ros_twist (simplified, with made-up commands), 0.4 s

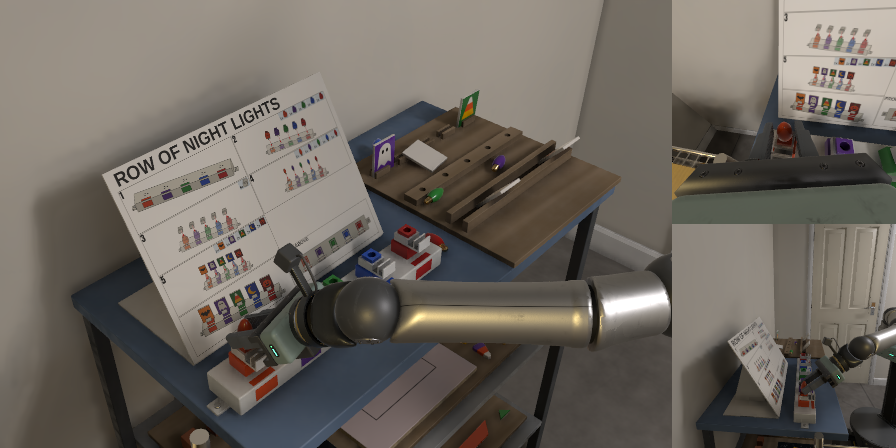R 836 349 962, 81 -18 -56, -22 -98 0, 30. Base. Camera 493 1015 1703, 24 -76 -61, -95 -30 0

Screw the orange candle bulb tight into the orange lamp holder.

twist: {linear: {x: 0.000, y: -0.005, z: -0.002}, angular: {x: 0.00, y: 0.00, z: 0.73}}
gripper: {position: 0.030}
cmd_vel: {linear: {x: 0.000, y: 0.000}, angular: {z: 0.000}}
